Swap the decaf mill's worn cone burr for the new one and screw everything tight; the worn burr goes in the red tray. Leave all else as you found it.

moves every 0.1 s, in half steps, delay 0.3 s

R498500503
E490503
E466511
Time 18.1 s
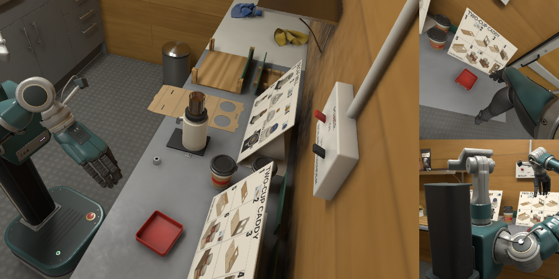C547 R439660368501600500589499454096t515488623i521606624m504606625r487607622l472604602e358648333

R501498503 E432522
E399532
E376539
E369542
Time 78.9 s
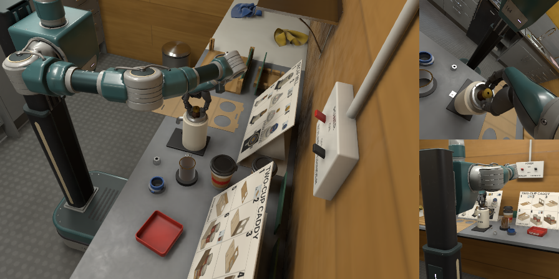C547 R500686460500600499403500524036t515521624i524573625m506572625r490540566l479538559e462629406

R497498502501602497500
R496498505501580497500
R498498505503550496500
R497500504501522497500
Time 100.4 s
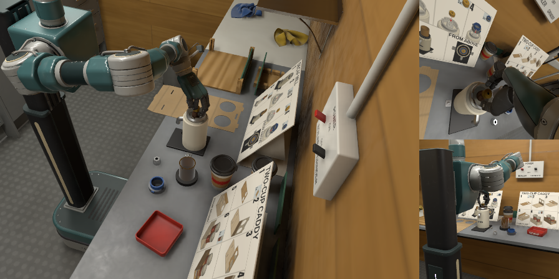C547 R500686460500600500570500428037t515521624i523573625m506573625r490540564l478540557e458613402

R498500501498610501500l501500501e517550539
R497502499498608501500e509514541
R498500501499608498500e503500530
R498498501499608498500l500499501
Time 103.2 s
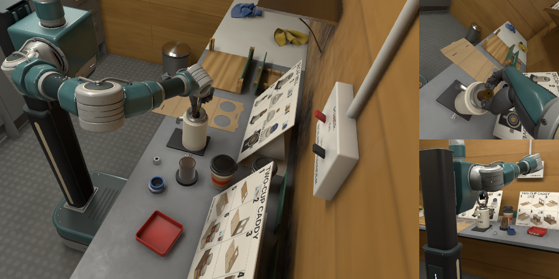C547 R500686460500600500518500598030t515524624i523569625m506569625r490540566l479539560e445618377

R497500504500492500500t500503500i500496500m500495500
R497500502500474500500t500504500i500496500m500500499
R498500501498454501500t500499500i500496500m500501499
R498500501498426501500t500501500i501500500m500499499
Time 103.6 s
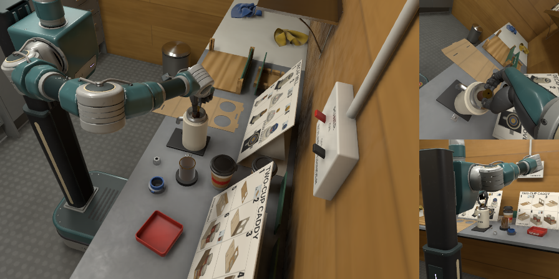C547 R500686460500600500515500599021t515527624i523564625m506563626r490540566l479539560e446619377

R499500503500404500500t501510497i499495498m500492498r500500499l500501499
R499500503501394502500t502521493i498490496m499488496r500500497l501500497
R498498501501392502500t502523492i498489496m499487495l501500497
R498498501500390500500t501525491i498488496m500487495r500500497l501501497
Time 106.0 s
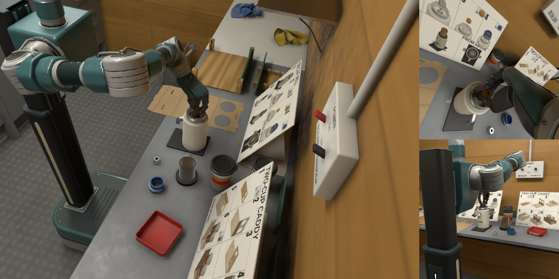C547 R500686460500600499583499444014t516531624i524561625m505561625r490543556l478542551e456612398

R497500502503396501500e455504440
R497498502503414501500t499524491
R499496503503434501500
R499494503503462501500
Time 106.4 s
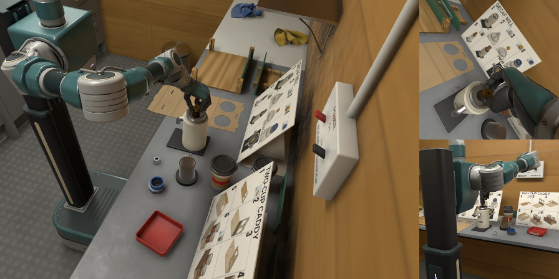C547 R500686460500600499596500530014t515531624i524561625m505561625r490543556l478542551e447614380

R500492500t502524491m500485493e496498497
hold
hold
R499500503
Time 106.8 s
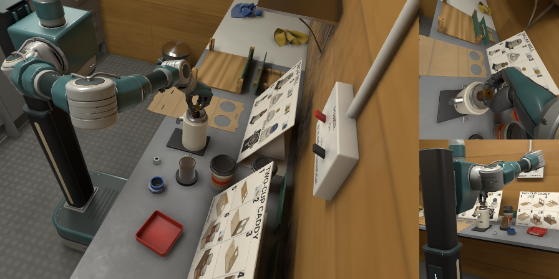C547 R500685460500600500576500565014t513531623i524560625m505562625r490543556l478542551e442614374

hold
Rt504524491
hold
R499496503
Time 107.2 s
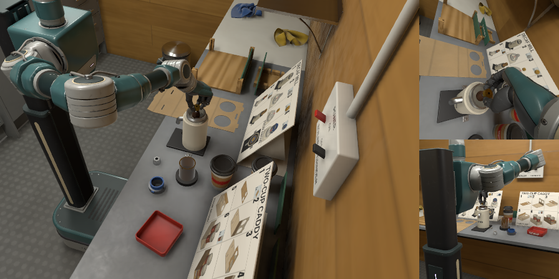C547 R500684460500600500576500565014t513531623i524560625m506562625r490543556l478542551e442613375

R496480500498504501500
R489462497500510500500
R471466484499532498500e478492480
R449480469497560499500e473494476
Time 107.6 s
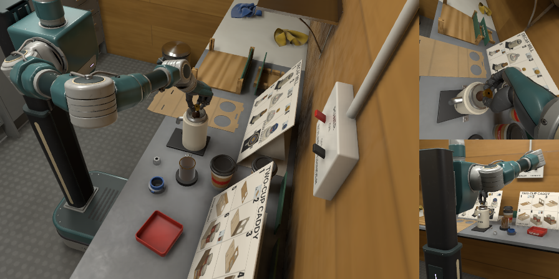C547 R500684460500600500577500564015t514531624i524560625m506562625r490543556l478542551e442613375

R436492458500580500500
R432498455500588500500
R430512456497590499500
R431528458497588499500
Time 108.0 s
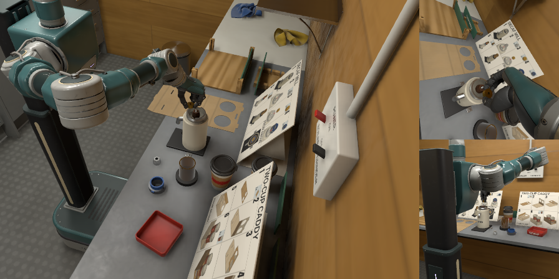C547 R493678454500600500592500538015t514531624i524560625m506562625r490543556l478542551e438611371

R445560467498574501500
R464594476498556501500
R480614488497538502500e555562534
R492618498498524501500e550570536
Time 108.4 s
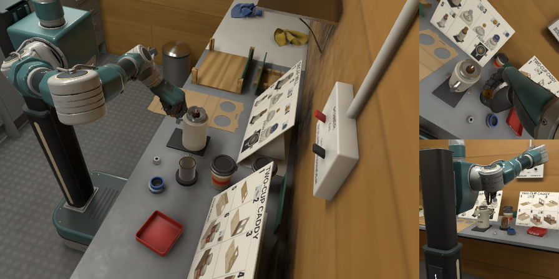C547 R481681446501600501599499483015t514531624i524560625m506562625r490543556l478542551e437608372

R497618502498516501500
R497618502498514501500t504524491
R496606500500510500500
R497590502500508500500
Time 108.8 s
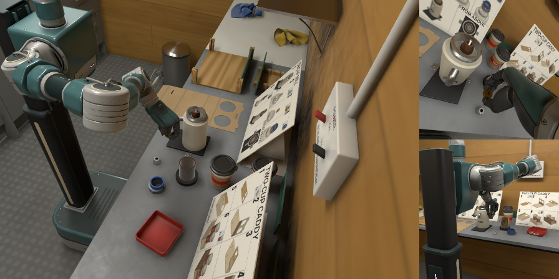C547 R476706442500600500588500452015t514531624i524560625m506562625r490543556l478542551e447620378

R497564502
R497540504
R498518501
R498506501
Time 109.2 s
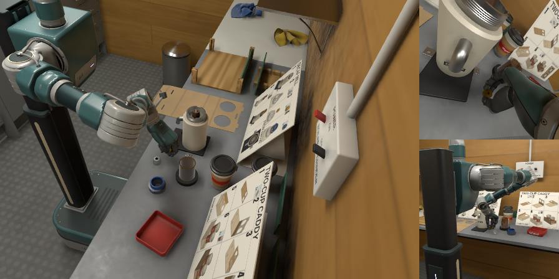C547 R476727442500600500584500446015t515531624i524560625m506561625r490543556l478542551e453637383

hold
hold
Rt501515495i498493497m500491496
Rt500503500i500499500m500498500
Rt500499500i500501500m500501500
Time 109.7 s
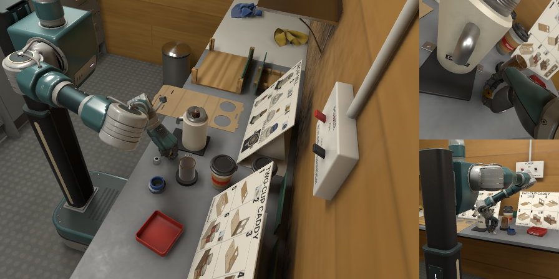C547 R476731442500600500584500446015t515531624i524560625m506561625r490543556l478542551e453641384

R498498501t500499500i500501500m500502500
R498482501t500499500i500502500m500502500
R498464501t500498500i500503500m500502500
R499456503t500493500i500508500m500508500r500498502l500499502
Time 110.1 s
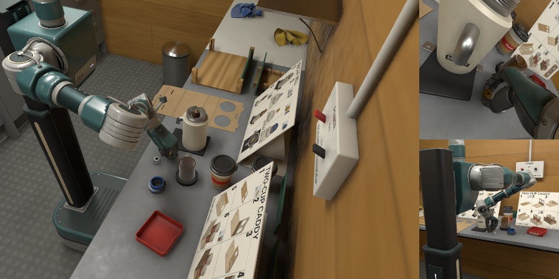C547 R476731442500600500584500446017t515529624i524561625m506562625r490543556l478542551e453641384

R499462503t500488500i499513500m500513500r500499504l500499503
R499478503t500486500i499515500m500515500r500498507l501498506
Rl501499504
R499498503r500500504l500500503
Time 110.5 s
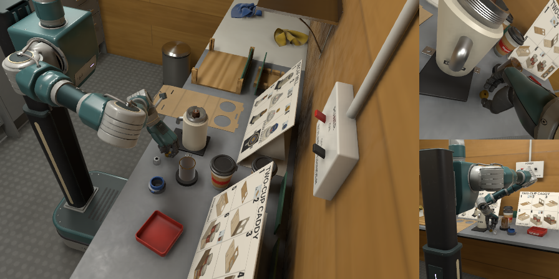C547 R476726442500600500584500446022t515527624i525564625m506564625r490543556l478542551e453637383

Ri500502500r500500502l500500502
Rr500500502
hold
Ri500501500r500500501
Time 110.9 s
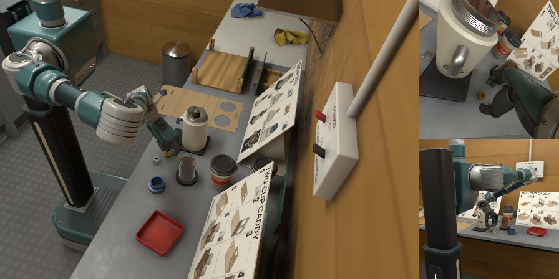C547 R476722442500600500584500446053t515513624i524580625m506581625r490541563l478540557e452635383

Rt500495501i498507501m500489495
Rt500486501i495516501m499473481l501500501
Rt500480499i494520499m500467463r500499501
Rt500482498i494516497m501477461
Rl500499501
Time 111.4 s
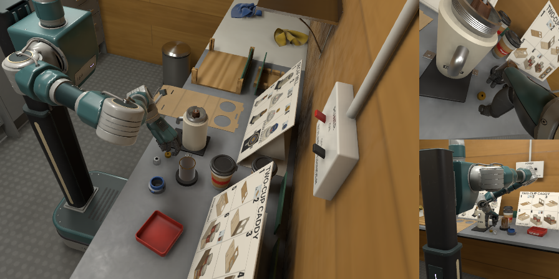C547 R476722442500600500584500446056t515509625i522586626m506573622r490541565l478540558e452635383

Ri498503499m500497490
Rm500499494
Rm500500495
hold
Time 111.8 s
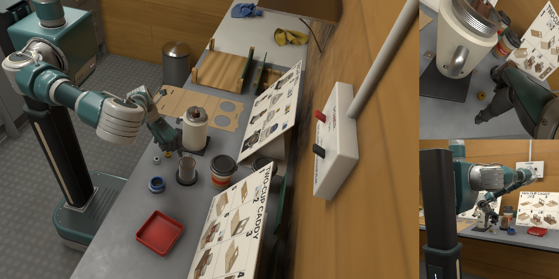C547 R476722442500600500584500446071t515488623i516606624m506544580r490540566l479539560e453635383

R499488503t500510502i500495502
R499464503t500516502i500489502
R499434503t500514501i500489502
R498404501t500510500i500488500
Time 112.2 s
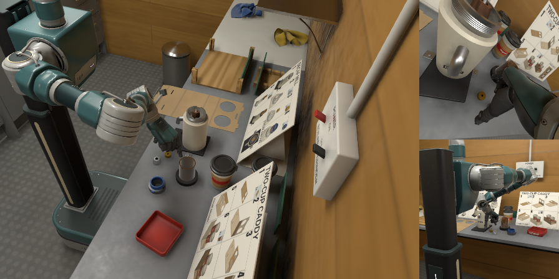C547 R476722442500600500584500446071t515488623i515606624m506543574r490540566l478539560e453635383

R499384503t500509499i500490499
R499376503t500510499i500491499
R506380506500508500500t500511500i500490500
R517388514500524500500t500511500i500487500
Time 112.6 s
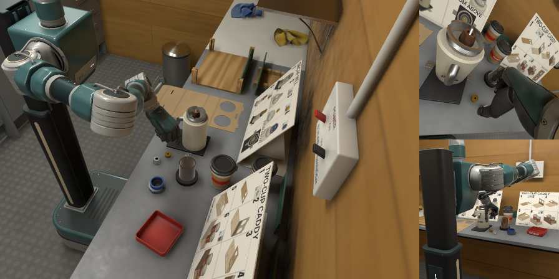C547 R476706442500600500584500446046t515506625i515590626m506543574r490540566l478539560e450626381

R533420527498548501500t500509500i500488500e521446559
R549464539498574501500t500498500i500499500e546454600
R560496547497590499500t500506499i500493499m500500499r500500499l501500499e558482617
R563506547497596499500t500499500i500498500m500501500r500501500e550492619
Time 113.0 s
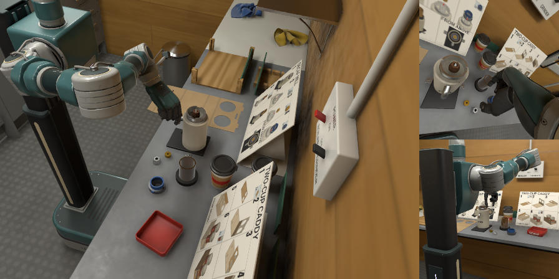C547 R478682443500600500577500436025t515519624i515575625m506543574r490540566l478539560e446611380

R561506544499594498500t500504500i500496500m500500501r500501500e542508609
R557504541499590498500t500502500i500498500m500500501e538534589
R547506536499574498500t501514497i501487497m500500498r500500498l500501499e537566562
R535504526499554498500t499500500i499500500m500500499r500499500l500500501e528570537
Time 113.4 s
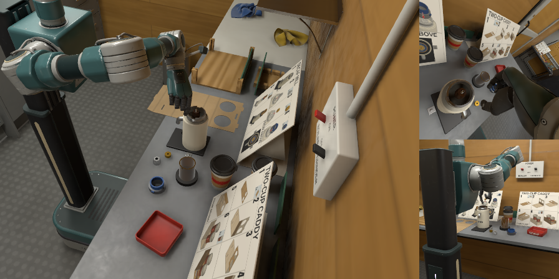C547 R491680453500600500523500403020t515522624i515570625m506544574r490540566l479539559e456606403

R519502514500532500500t501508498i501492498m500500499r500500499l500500499e516548521
R506502506502514499500t499495502i499506502m500500501r500500501l500500501e507520508
Rt500497501m500500501e503508501
hold
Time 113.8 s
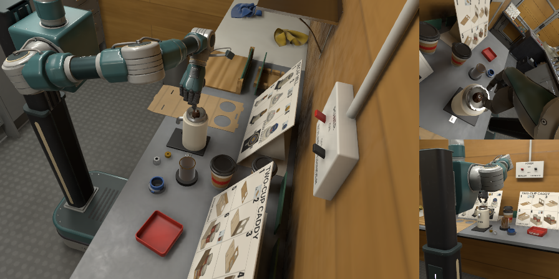C547 R499681459500600499477499403009t515529623i516563624m506544573r490540565l479539559e462616417

Rt500498500
hold
hold
R498498501
hold
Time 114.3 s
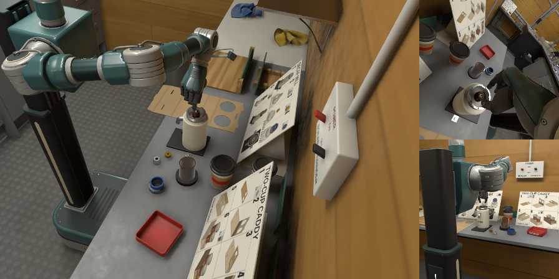C547 R500682460500600500471500404016t515525624i515569626m506544574r490540566l479539560e463618418

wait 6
R497518499
R497536499e507530501
R498540501e508542498
R498532501e507534501
R498526501e503526498
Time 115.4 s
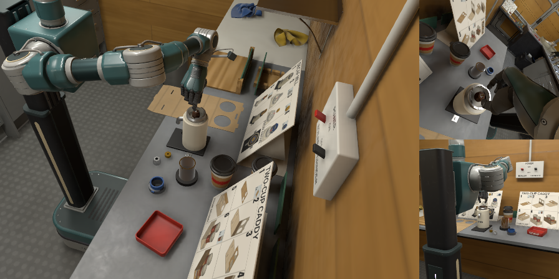C547 R500683460500600500471500404016t515525624i515569626m506544574r490540566l479539560e463619418

R497522502e504518503
R497514502
hold
hold
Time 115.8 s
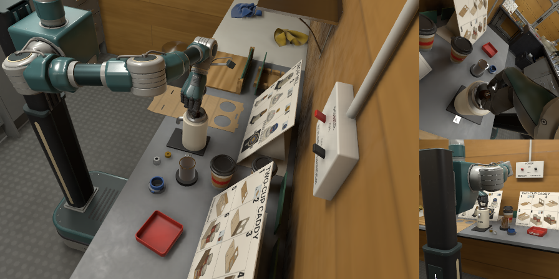C547 R500690460500600500471500404016t515525624i515569626m506544574r490540566l479539560e464626417

hold
Rt500505500i500494499
hold
Rt500501500i500499500
R498500501t501506498i501494498m500500499r500500499l500500499
Rt501513496i502487496m500500497r500500497l500500497
Rt502518495i503483495l501500497
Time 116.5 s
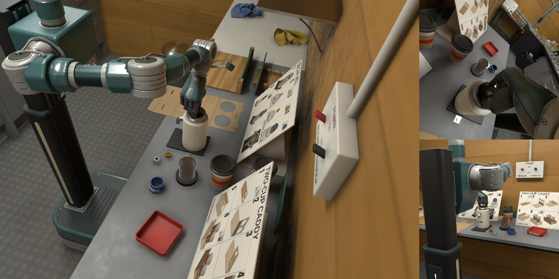C547 R500692460500600500471500404014t515526624i515567625m506544574r490540566l479539559e465627417

Rm500500497r500500497
Rm500500497r500500497l501501498
Rm500500497l501500498
Rm500500497r500500497l500500498
Rm500500497l500500498
R498492501m500500497r500501497l500500498
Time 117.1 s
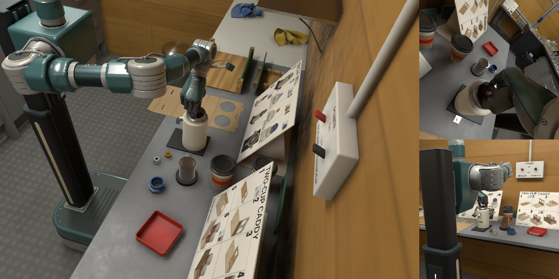C547 R500692460500600500471500404012t515527624i516565625m506544570r490540562l479540556e465627417

R500478500
R498466501m500501497r500501498l500501498
R498462501e497476504
R497460499e496466505
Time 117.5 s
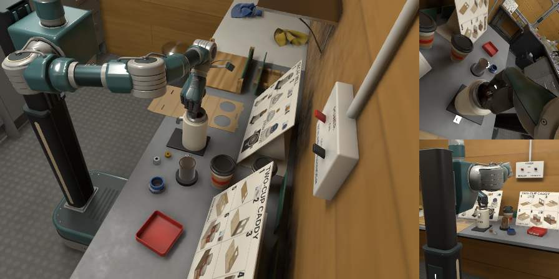C547 R500691460500600500471500404013t515527624i516565625m506544566r490540559l479540553e465627417

R497460499i501484495r499501499l500501499e493462504
R493462479498498501500e489462483
R483470445498496501500e477444458
R476480411500494500500e463424438
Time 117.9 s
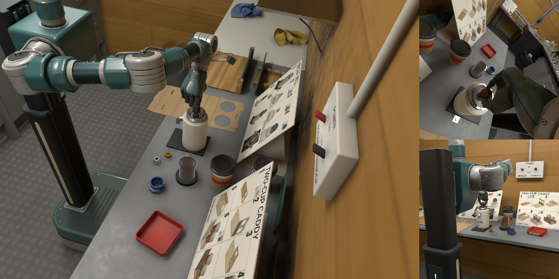C547 R500685460500600500471500404013t515527624i516565625m507545563r490541557l478541552e464621417

R470492388500494500500e450422427
R466498381500494500500e448448414
R466500381500494500500e447474404
R468500380501492502500
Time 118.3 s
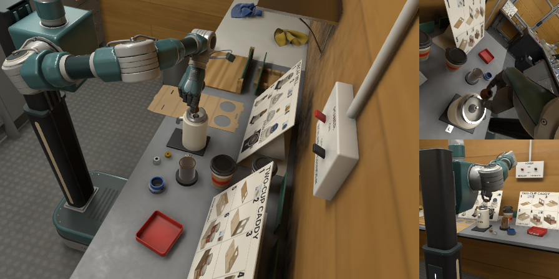C547 R498678449500600499474499404013t515527624i515565625m507545563r490542556l478542551e459609410

R468500380499492503500
R467498383498492501500
R467498383497494499500
R467500383500494500500
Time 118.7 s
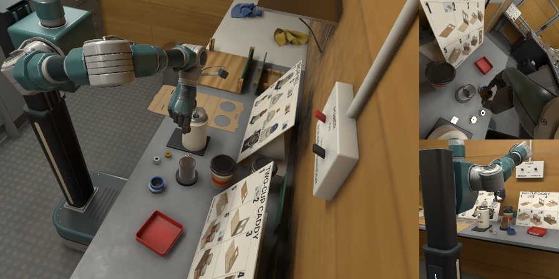C547 R492678423500600500478500402013t515527624i515565625m507545563r490542556l478542551e448601390

R469500382500492500500
R469500382498492501500
R467500383498494501500
R470512388499494498500
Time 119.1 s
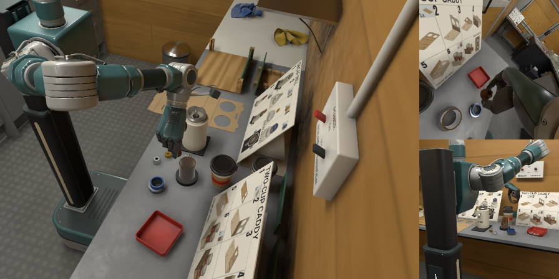C547 R486678397500600500484500401013t515527624i515565625m507545563r490542556l478542551e432602371

R471532395499492498500
R477564417498492501500e446562457
R485594451498494501500e474580466
R493612479497496499500e500582479
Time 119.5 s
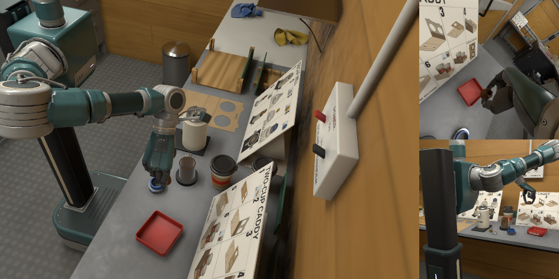C547 R480679372500600500489500401013t515527624i515565625m507545563r490542556l478542551e415607357

R498614497497496499500e513568490
R499596503499496498500e517560498
R497570504e511548499
R496540502
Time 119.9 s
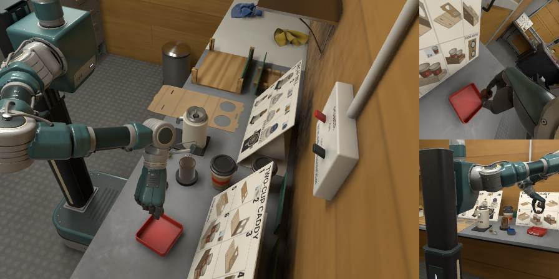C547 R477698359499600500494500400013t515527624i515565625m507545563r490542556l478542551e408621350

R496516502
hold
hold
hold
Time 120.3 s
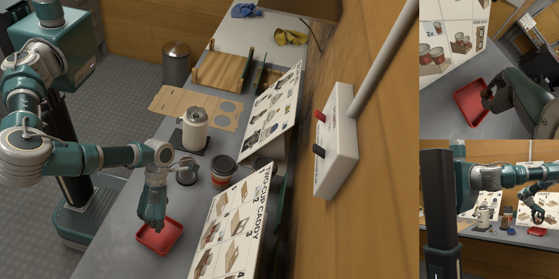C547 R477713359500600500496500400013t515527624i515565625m507545563r490542556l478542551e411631349

hold
R499498503
hold
R500498504
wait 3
R499518503
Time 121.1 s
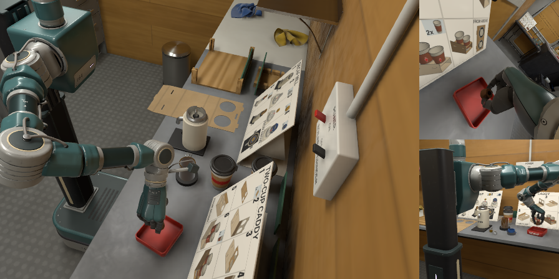C547 R477714359500600500496500400013t515527624i515565625m507545563r490542556l478542551e411631349

R500540504
R500558504
R499562503
R497548502
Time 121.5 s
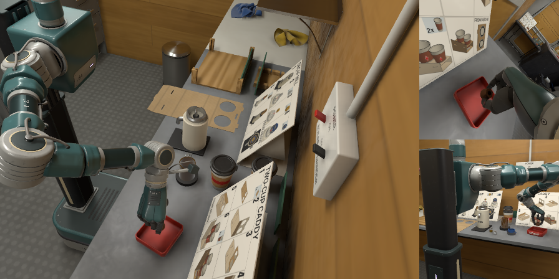C547 R477717359500600500496500400013t515527624i515565625m507545563r490542556l478542551e412631350

R497528502
R497510504
R499502503
hold
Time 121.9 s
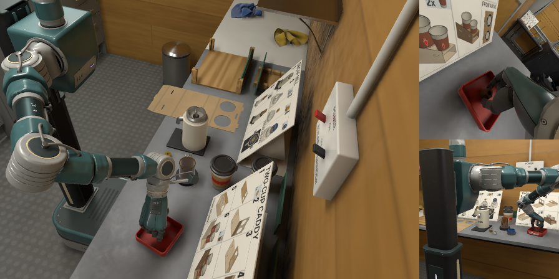C547 R477728359500600500496500400013t515527624i515565625m507545563r490542556l478542551e415637351

hold
Rt501513497i502488497r500501500
Rt500504499i500496499
Rt500499500i500501500r500499500
R498494501t500499500i500501500r500499500
R498476501t500498500i500501500
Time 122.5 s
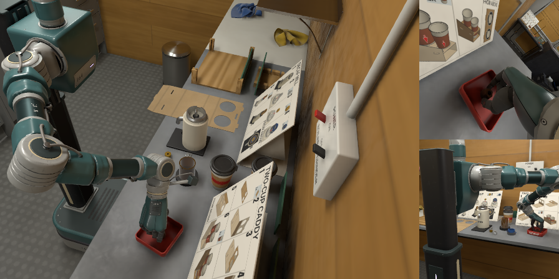C547 R477729359500600500496500400014t515527624i515566625m507545563r490543556l478542551e416638351

R499454503t500498500i500502500
R498434505t500495500i500506500m500499502r500500502l500499501
R497426515500496500500t500489500i500511500m500499506r500500504l500499503
R492442552500482500500t500487500i500513500m500498507r500499503l501497504e493472499
R489470591501466502500m500500506r500499506l501499505
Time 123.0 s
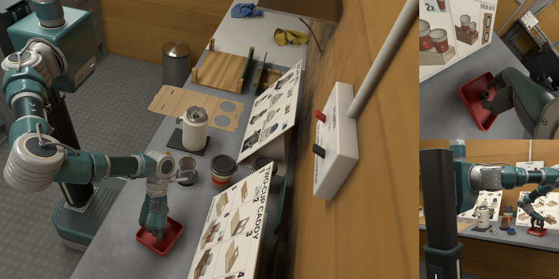C547 R477726359500600500496500400016t515525624i515567625m507545563r490542556l478542551e414636350

R485492613500458500500m500500505
R484500619500456500500m500501504r500500504l501500503
R483504622500454500500i500501500r500500502l500500502
R483504622501454502500r500500502l500500502e554498527
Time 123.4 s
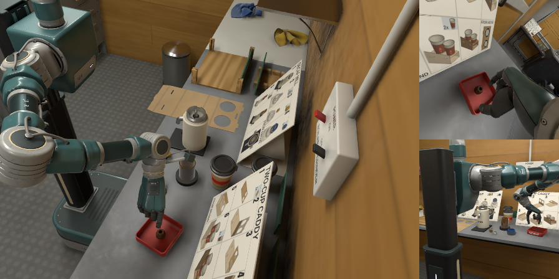C547 R476714366500600500504500400034t515513624i515580625m507543569r490541560l478539554e413630350

R483504622501456502500
R483504622500456500500
R483504622502454499500
R483504619503456501500
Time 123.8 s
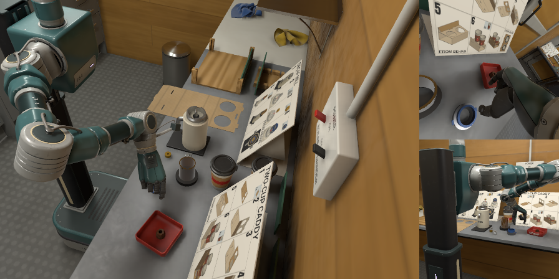C547 R473714391500600499537499407038t515510624i515583625m507544574r490540565l479539558e422630354

R483512610501458502500
R485520597500464500500
R489530563500476500500
R495534528502490499500
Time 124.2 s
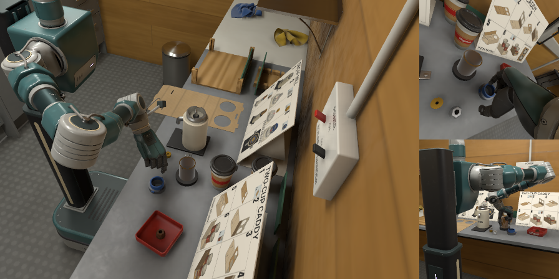C547 R468715419500600500568500426039t515510624i515583625m507544574r490540566l478539559e437632365

R498524508
hold
hold
hold
